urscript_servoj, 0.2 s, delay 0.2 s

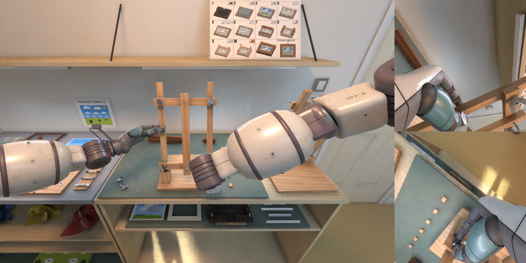R joints 132 26 -126 120 46 -68 -76, 721 -54 969, 97 3 -25, -24 -12 -96, 4, tips 21 41 153, 24 76 155, 9 54 93. L joints 110 60 -106 100 -126 -21 -42, 801 155 1118, 6 -98 20, -96 0 27, 1, tips 22 -44 153, 24 -74 155, 9 -56 78. Torso joints 461. Base. Head 0 30. Camera 216 0 1444, 87 0 -50, 0 -100 0
servoj([2.3005, 0.4604, -2.2076, 2.1030, 0.8105, -1.1844, -1.3187]) # right
rq_move(246) # right
set_thumb([0.021, 0.041, 0.153]) # right
set_index([0.024, 0.076, 0.155]) # right
set_middle([0.009, 0.054, 0.093]) # right
servoj([1.9266, 1.0536, -1.8415, 1.7391, -2.1963, -0.3749, -0.7345]) # left
rq_move(254) # left
set_thumb([0.022, -0.044, 0.153]) # left
set_index([0.024, -0.074, 0.155]) # left
set_middle([0.009, -0.056, 0.078]) # left
set_torso([0.461])
set_base([0.000, 0.000, 0.0000])
set_head([0.0010, 0.5248])

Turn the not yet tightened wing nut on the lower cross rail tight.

servoj([2.2264, 0.5969, -2.1156, 2.1307, 0.7224, -1.0425, -1.1669]) # right
rq_move(247) # right
servoj([1.9245, 1.0534, -1.8397, 1.7383, -2.1963, -0.3775, -0.7381]) # left
rq_move(255) # left
set_thumb([0.019, -0.067, 0.144]) # left
set_index([0.028, -0.052, 0.146]) # left
set_base([0.000, 0.000, -0.0001])
